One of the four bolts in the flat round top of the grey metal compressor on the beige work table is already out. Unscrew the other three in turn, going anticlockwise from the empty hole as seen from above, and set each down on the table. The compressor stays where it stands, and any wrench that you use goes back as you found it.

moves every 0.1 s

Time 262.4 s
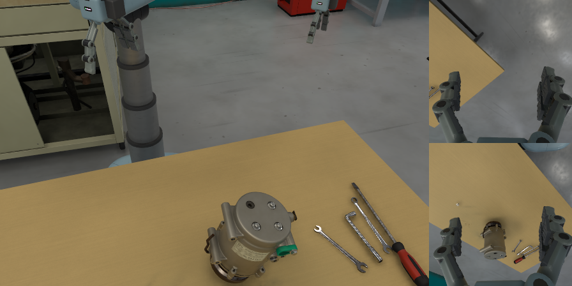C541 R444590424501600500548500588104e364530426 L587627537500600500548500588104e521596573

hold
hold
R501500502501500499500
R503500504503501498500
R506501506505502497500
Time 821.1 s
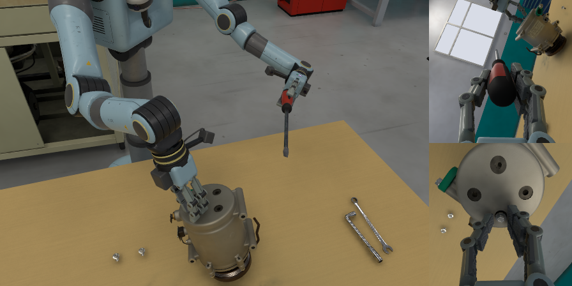C541 R488647367526596490564475427022e423619430 L553642463463486408473596496030e515622561

R499499500516561494500
R500499500513548495500
R500499501507526497500
R500500501
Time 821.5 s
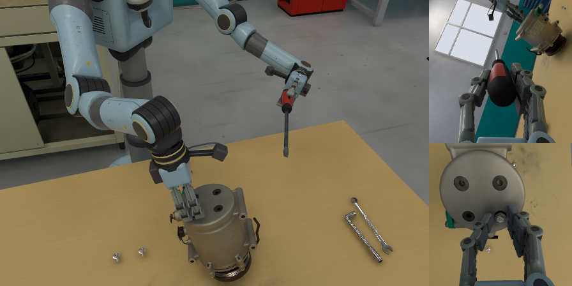C541 R488647367527596490505488401022e423619430 L553642463463486408473596496030e515622561

R499499500500501500500
hold
R500499501500500500484
hold
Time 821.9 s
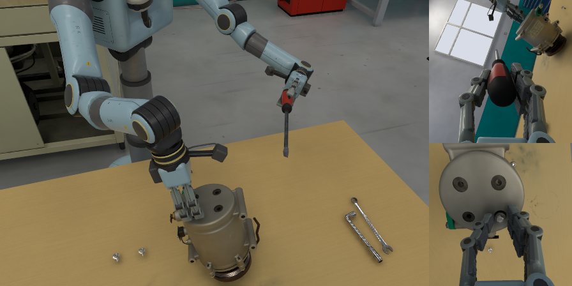C541 R488647367527596490504488401022e423619430 L553642463463486408473596496030e515622561

hold
hold
hold
hold
R500499500499496500497
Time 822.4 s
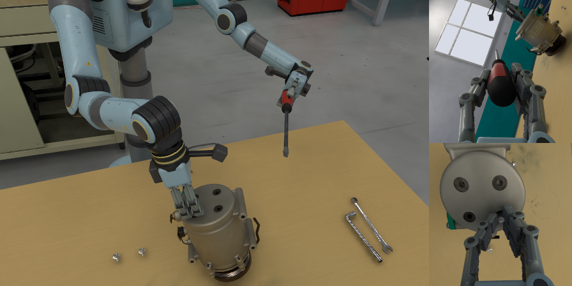C541 R488647367527596490504488401007e423619430 L553642463463486408473596496030e515622561

R500499500494477502500
R500499500488455504500
R500499500485442505500
R500499500484439506500
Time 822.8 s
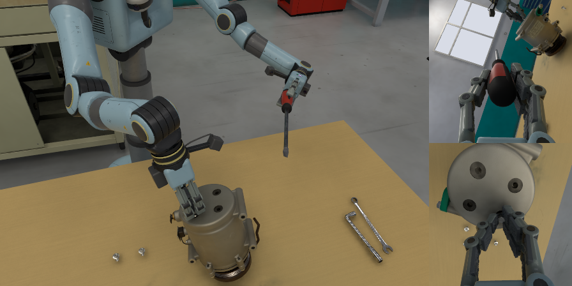C541 R488647367527596490552477417007e423619430 L553642463463486408473596496030e515622561

R500499500484439506500
R500499501483439506500
R500499500483439505500
R500499500484439505500
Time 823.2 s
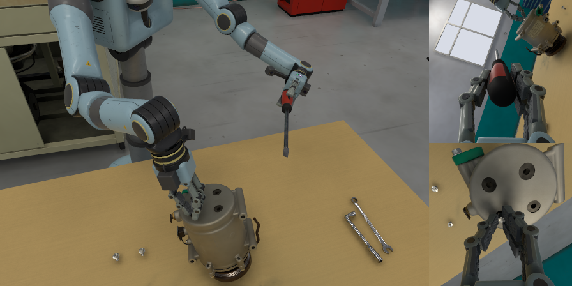C541 R488647367527596490595472489007e423619430 L553642463463486408473596496030e515622561

R501499500484439506500
R501499500484439506500
R501499500483439506500
R501499500483439506500
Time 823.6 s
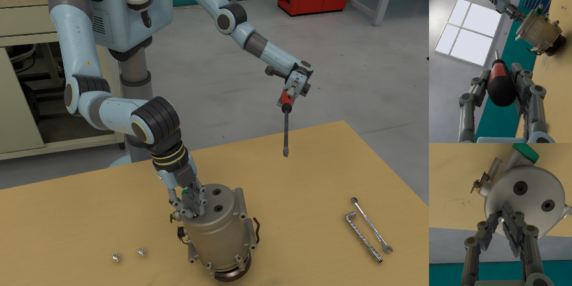C541 R488647367527596490578484561007e423619430 L553642463463486408473596496030e515622561

R501499501483438506500
R501499501484438506500
R501499500484439506500
R500499500484439506500
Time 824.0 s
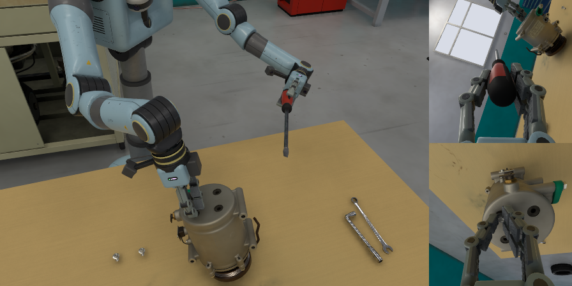C541 R488647367526596490506508599007e424618430 L553642463463486408473596496030e515622561

R500499501484439505500
R500499501484439505500
R500499501483439505500
R500499501483439506500
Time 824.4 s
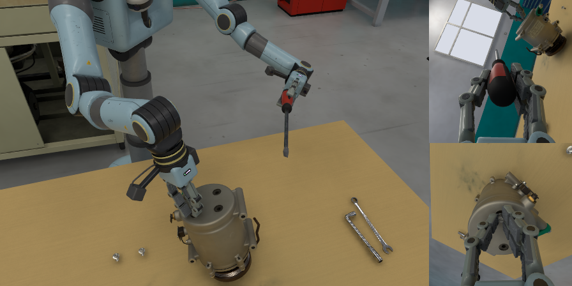C541 R489646367527596490424527559007e424619430 L553642463463486408473596496030e515622561

R500499501483439506500
R500499501484439506500
R500499501484439505500
R500499501485443505516
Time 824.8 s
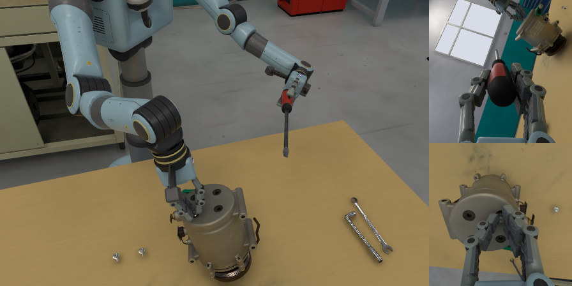C541 R489646367526596490404525487007e424619430 L553642463463486408473596496030e515622561

R500499501490462503500
hold
R499500500499497500500
R499500500501504500500
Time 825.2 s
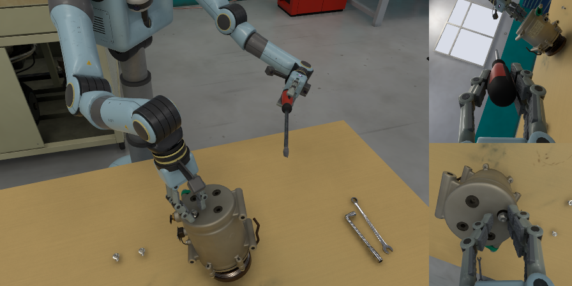C541 R489646367527596490419517444023e424619430 L553642463463486408473596496030e515622561

R499499500506523498500
R500499500512545496500
R499499500515558494500
R499499500516561494500
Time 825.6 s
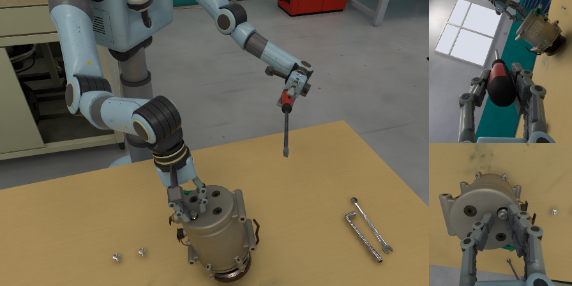C541 R489646367527596490404526493023e424619430 L553642463463486408473596496030e515622561

R499499500516561494500
R500499500517561494500
R500500500517561494500
R499500500517561494500
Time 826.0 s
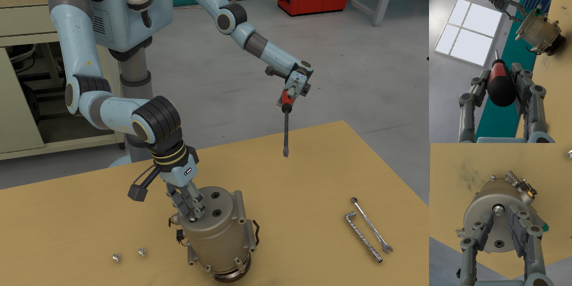C541 R489646367527596490435525572023e424618430 L553642463463486408473596496030e515622561

R499500500516561494500
R499499501516561494500
R498499501517561494500
R498499501517561494500
